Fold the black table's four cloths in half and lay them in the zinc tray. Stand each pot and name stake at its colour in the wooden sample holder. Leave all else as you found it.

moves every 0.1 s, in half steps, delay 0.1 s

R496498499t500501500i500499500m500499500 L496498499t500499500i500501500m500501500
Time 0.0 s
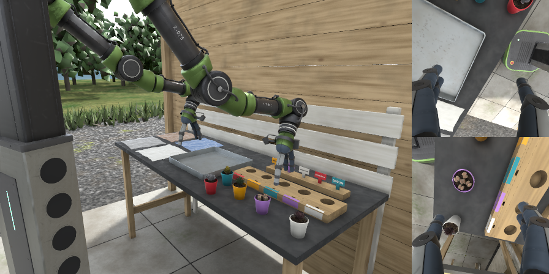C514 R571594473500600500554500584126t500425646i512574647m488574647e505515451 L481584557500600500446500416126t500575645i512426647m488426647e422500526

R496496499501490498500t500509500i500491500m500491500 L497500500504508495500t500491500i500509500m500509500
R494496501503476497500t500512500i500488500m500488500 L500504503507520488500t500488500i500512500m500512500
R490494502504464495500t500511500i500489500m500489500 L505506504512532482500t500489500i500511500m500511500
R486494504504458495500t500510499i500490499m500490499 L508508506515538481500t500489500i500511500m500511500
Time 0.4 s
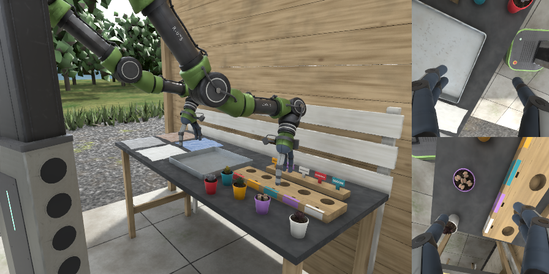C514 R571593473501600501547499588111t500435646i512563647m488563647e504516451 L482585557504600502441504419112t500565646i512436647m488436647e421502525

R479494506504456495500t500511500i500489500m500489500 L509508508517540483500t500489500i500511500m500511500
R477492509503456497500t500511500i500489500m500489500 L509508508516542484500t500489500i500511500m500511500
R471490513503456497500t500512500i500488500m500488500 L508508506514542486500t500489500i500511500m500511500
R469488516503456497500t500511500i500489500m500489500 L506506505513542487500t500489500i500511500m500511500
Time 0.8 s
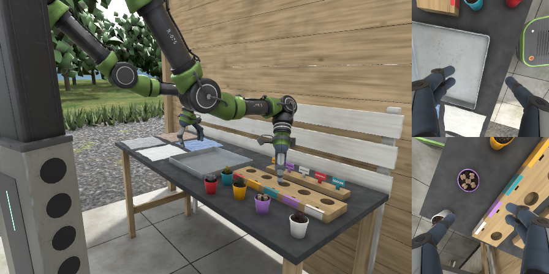C514 R568593474502600503523496597086t500448646i512551647m488551647e497520449 L484586559515598509425517437086t500552646i512449647m488449647e418507521

R463488516501456496500t500504500i500497500m500497500 L503506503512542489500t500497500i500502500m500502500
R461486519501456496500t500515498i500488499m500488499 L502502501512542489500t500485498i500511499m500511499
R457486521501456496500t500503500i500497500m500497500 L501502498513542490500t500498500i500502500m500502500
R452484523501456496500t500515498i500487499m500487499 L500498497512542492500t500485498i500512499m500512499
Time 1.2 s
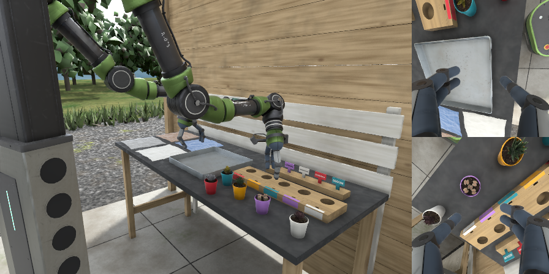C514 R562591478503600505497495600062t500461645i512540647m488540647e488524447 L486587559524596511413527459064t500540645i512459647m488459647e415510517

R448484525501456496500t500496500i500502500m500502500 L498498496512544495500t500503500i500499500m500499500
R447484526500456497500 L497498497509544495500
R446482528500456497500 L494498495511542496500
R443482528500456497500 L492496494510542498500i500498500m500498500
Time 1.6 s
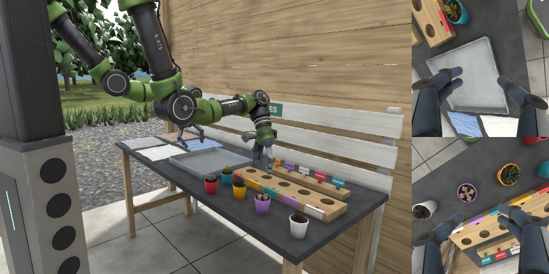C514 R554588482504600506471495596062t500460645i512539646m488539646e479527444 L486587559530595510407532484063t500540645i512460646m488460646e412514514

R440480531501456496500 L489496491510542498500
R438480532500456497500 L488494490508544499500
R436480533498456496500 L485494487508546499500
R435480532498456496500 L483494489507546501500
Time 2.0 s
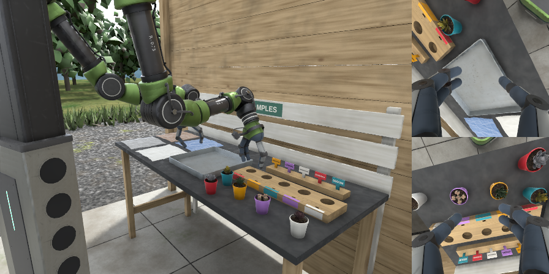C514 R544585487504600507447496585065t500458645i512540646m488540646e471529440 L485587558534594506406533510065t500542645i512459646m488459646e408517511

R434480533498456496500 L479494488507546501500
R432478535500456497500 L479492488506546502500
R432478535500456497500 L476492485506546502500
R432478535498456499500 L475490487507544504500
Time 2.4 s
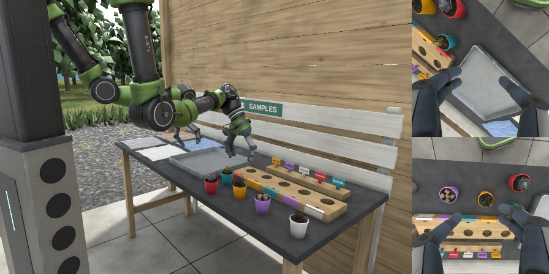C514 R533582494505600507427499568065t500458645i512540646m488540646e464530435 L482586555534594501412531536065t500542645i512459646m488459646e403520508

R432480535498456499500 L471492484506544505500
R431478536498456499500 L470490486505544504500
R431478536498456499500 L469490485503544505500
R432478535498456499500 L466490485503544505500
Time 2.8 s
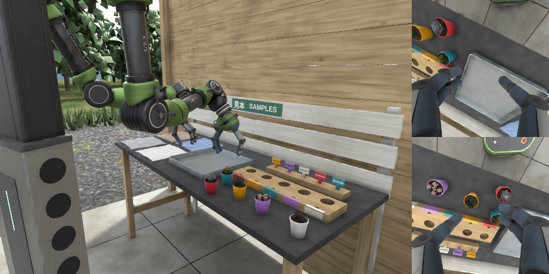C514 R522578500504600506412501547065t500458645i512540646m488540646e460531431 L478584553531595495424528559065t500542645i512459646m488459646e398523505

R432480535497456497500 L466488485503544505500
R434478533497456497500 L463488485503544505500
R435478535498456499500 L463486485503544505500
R436480533498458499500 L460488485502546507500
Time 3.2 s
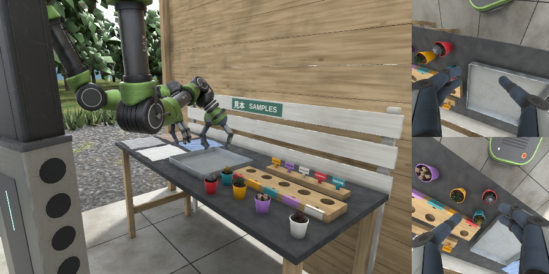C514 R511575506504600505403503523065t500458645i512540646m488540646e458531428 L472582550526596489441524577065t500542645i512459646m488459646e392525502

R438480532498458499500 L460486485502546507500
R439482530497456500500 L457486486502546507500
R442482530497456500500 L459484487503544505500
R443482528497456500500 L461484488505544504500
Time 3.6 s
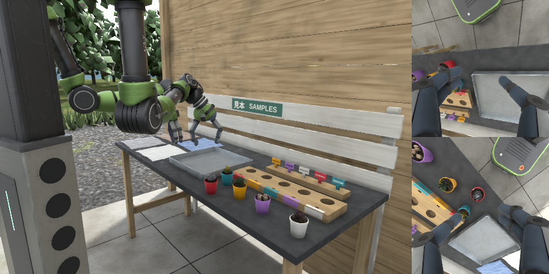C514 R501572511503600505400503497065t500458645i512540646m488540646e457531427 L465580548518597485463521591065t500542645i512459646m488459646e386528499

R446482528497456500500 L459482490505544504500
R447482526497456500500 L459482490506544505500
R453484526497456500500 L458480491506544505500
R455486523497456500500 L460480493506544505500
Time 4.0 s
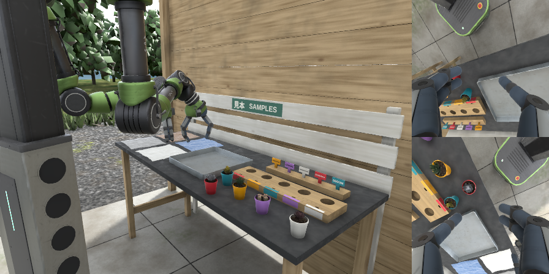C514 R492569516503600503404503471065t500458645i512540646m488540646e457531426 L458577546511598484487518598065t500542645i512459646m488459646e380529496

R459486521499456502500 L460478495507546504500
R462486518499456502500 L460476495507546504500
R466488516499456502500 L461474497510544503500
R470490514497456500500 L464474496510542503500
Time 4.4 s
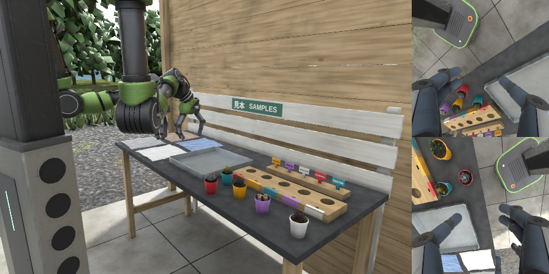C514 R485567520501600502415502448065t500458645i512540646m488540646e457531426 L451574546505599486514514598065t500542645i512459646m488459646e374530493

R474492512497456500500 L464474499512542502500
R478492511499456502500 L467472502513542500500
R484494507499456502500 L466470503516542500500
R489496504499456502500 L468466505517542501500
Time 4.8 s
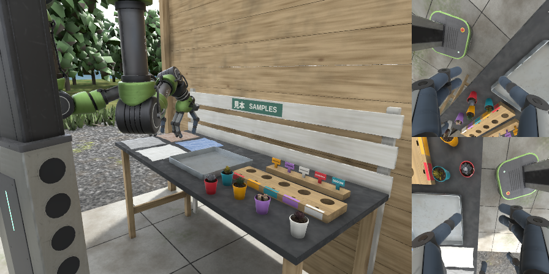C514 R481566522501600501431501427065t500458645i512540646m488540646e457531426 L445569546501600492538507592065t500542645i512459646m488459646e368531489

R494498501499464502500 L475472505514534501500
R497498500 L485484503510520500500
L494494501
hold
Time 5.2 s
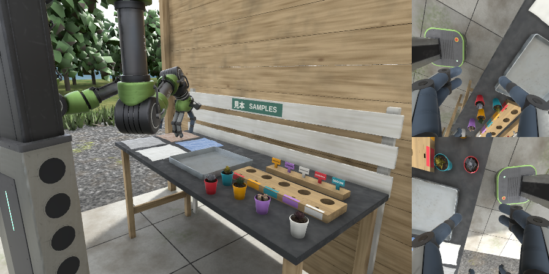C514 R480565523500600500446500416065t500458645i512540646m488540646e457531426 L442565547500600500554500584065t500542645i512459646m488459646e363531486

hold
hold
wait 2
R497498495 L498498496
R497498495 L497498495
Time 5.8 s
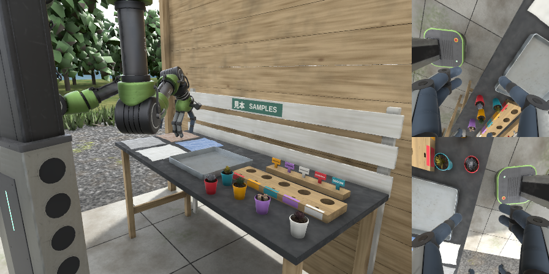C514 R480565523500600500446500416065t500458645i512540646m488540646e457531426 L442565547500600500554500584065t500542645i512459646m488459646e363531486

hold
hold
hold
hold
B501502499
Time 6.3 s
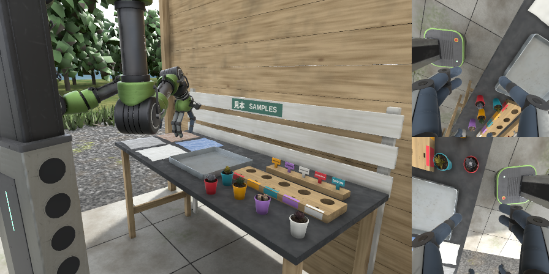C514 R480565523500600500446500416065t500458645i512540646m488540646e457531425 L441565547500600500554500584065t500542645i512459646m488459646e362531486

B503506498
B506512496
B509519493
B513525491
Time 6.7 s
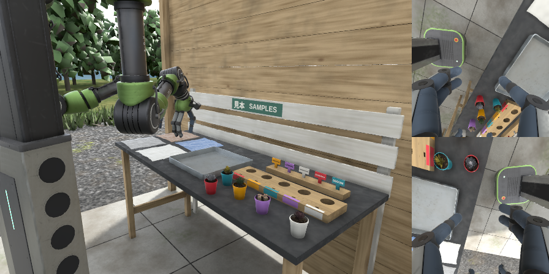C514 R479565524499600500446500416065t500458645i512540646m488540646e456531427 L441565548500600501554500584065t500542645i512459646m488459646e361531488

B516531489
B518536487
B520542485
B523546483
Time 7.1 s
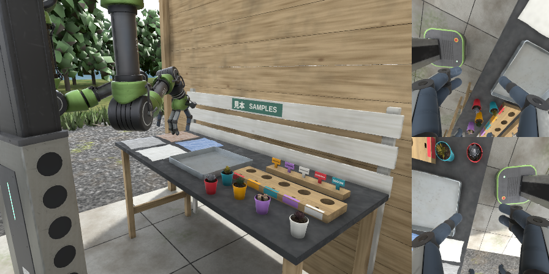C514 R474565534500600500443500418065t500458645i512540646m488540646e448531438 L437565559500600500557500582065t500542645i512459646m488459646e355531501

B526550482
B528554480
B529558479
B531560478
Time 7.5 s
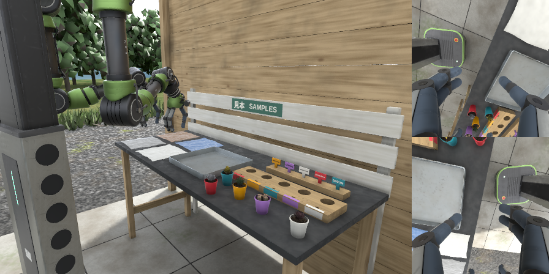C514 R467565550500600500439500421065t500458645i512540646m488540646e436531456 L432565577500600500561500579065t500542645i512459646m488459646e347531524

B532562478
B533564477
B534566476
B534567475
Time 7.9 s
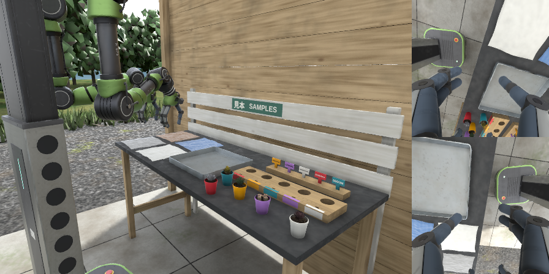C514 R460565572500600500434500425065t500458645i512540646m488540646e422531479 L426565601500600500566500575065t500542645i512459646m488459646e338531553

B534566476
B534565476
B533564477
B532563477
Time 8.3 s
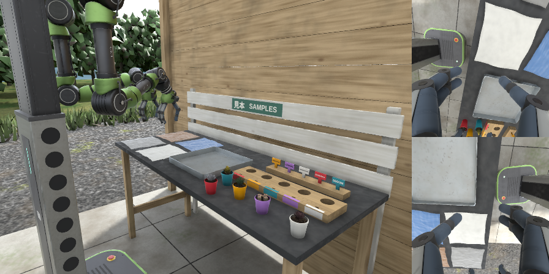C514 R453565595500600500429500430065t500458645i512540646m488540646e409531505 L422565627500600500571500570065t500542645i512459646m488459646e331531585

B531560478
B530557479
B527553481
B525549482
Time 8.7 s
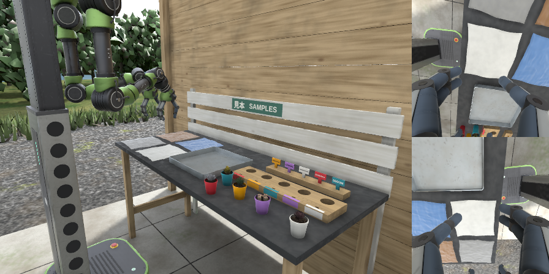C514 R449565616500600500424500435065t500458645i512540646m488540646e399531529 L419565650500600500576500565065t500542645i512459646m488459646e326531615

B523545483
B520541485
B517535488
B515530490
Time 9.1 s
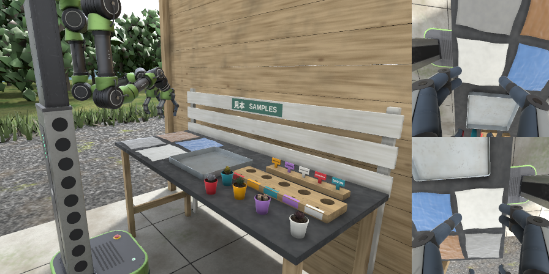C514 R447565633500600500421500439065t500458645i512540646m488540646e392531548 L419565668500600500579500561065t500542645i512459646m488459646e324531637

B512524491
B509518493
B506511496
B503505498
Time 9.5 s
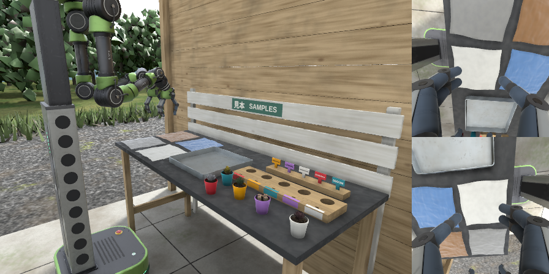C514 R446565642500600500419500441065t500458645i512540646m488540646e389531559 L419565678500600500581500559065t500542645i512459646m488459646e323531649

hold
hold
hold
hold
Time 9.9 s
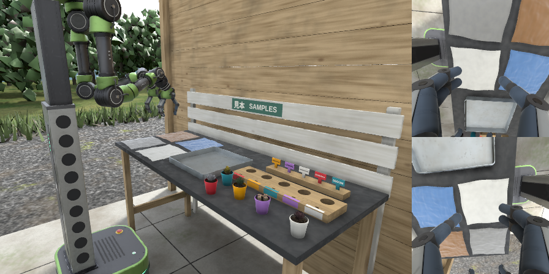C514 R446565642500600500419500441065t500458645i512540646m488540646e389531560 L419565679500600500581500559065t500542645i512459646m488459646e323531651

hold
hold
R498504499 L498504499
R497512497e500514500 L497512497e500514500
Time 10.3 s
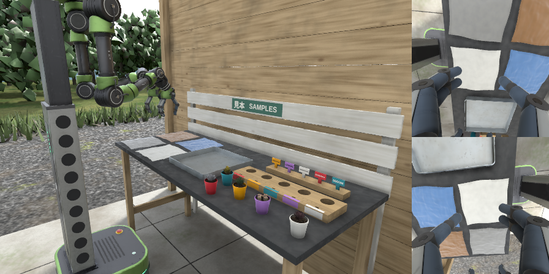C514 R446565642500600500419500441065t500458645i512540646m488540646e389531560 L419565679500600500581500559065t500542645i512459646m488459646e323531651

R497526497e500530500 L497526497e500530500
R499542497e501546503 L499540497e502546501
R498554499e500552500 L498554499e502552501
R500564500e499554497 L500566500e498554499
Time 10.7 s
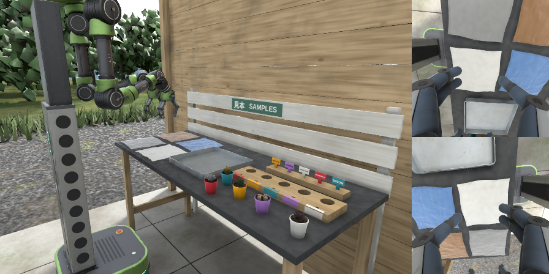C514 R446569642500600500419500441065t500458645i512540646m488540646e389535560 L419569679500600500581500559065t500542645i512459646m488459646e323535651

R498562499e499554497 L498564499e498554499
R498556499e500554500 L498556499e500554500
R499552497e500554500 L499550497e500554500
R499552497e500554500 L499550497e502554501
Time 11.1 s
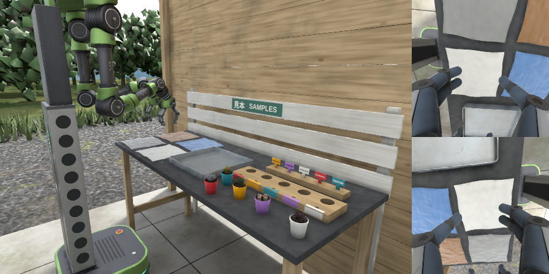C514 R446580642500600500419500441065t500458645i512540646m488540646e389544560 L419580679500600500581500559065t500542645i512459646m488459646e323544651

R499552497e500554500 L498552499e500554500
R498554499e500554500 L498554499e500554500
R498552499e500554500 L498554499e500554500
R498552499e500554500 L498552499e500554500
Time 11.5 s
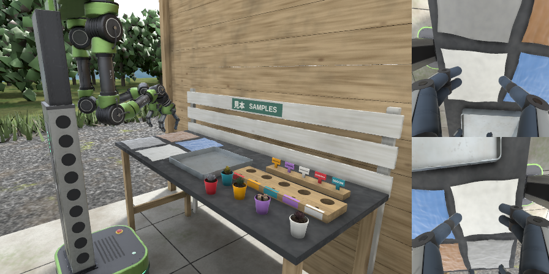C514 R446589642500600500419500441065t500458645i512540646m488540646e389553560 L419589679500600500581500559065t500542645i512459646m488459646e323553651

R498550499e502554501 L498550499e502554501
R498552499e502554501 L498550499e502554501
R498554499e500554500 L499552497e500554500
R498552499e500554500 L499552497e500554500
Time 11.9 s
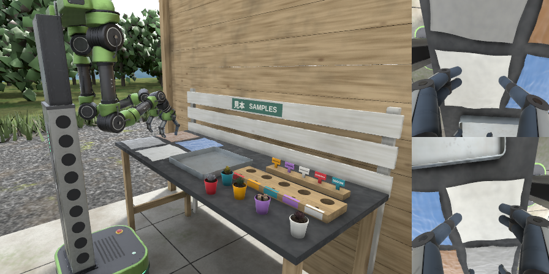C514 R446598642500600500419500441065t500458645i512540646m488540646e389562560 L419598679500600500581500559065t500542645i512459646m488459646e323562651

R498552499e500554500 L498552499e500554500
R498546499e501554503 L498548499e502554501
R499536497e503552503 L498538499e504552501
R499522497e501536503 L498522499e504536501
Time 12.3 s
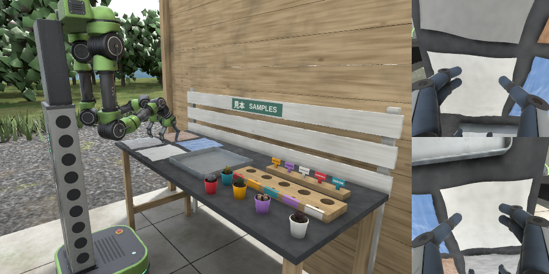C514 R446607642500600500419500441065t500458645i512540646m488540646e389572560 L419607679500600500581500559065t500542645i512459646m488459646e323572651

hold
hold
hold
R496514494 L499516491
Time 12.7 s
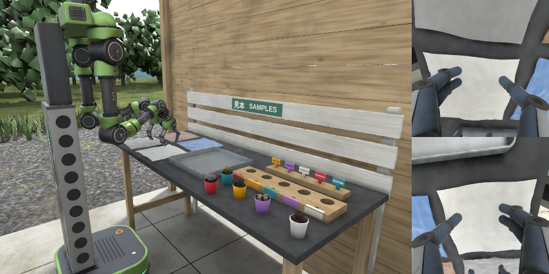C514 R446610642500600500419500441065t500458645i512540646m488540646e389576560 L419610679500600500581500559065t500542645i512459646m488459646e323576651

R495528488 L497530482
R494544481 L495544475
R493550477 L495548471
R493548477501498498500 L495548471500498500500
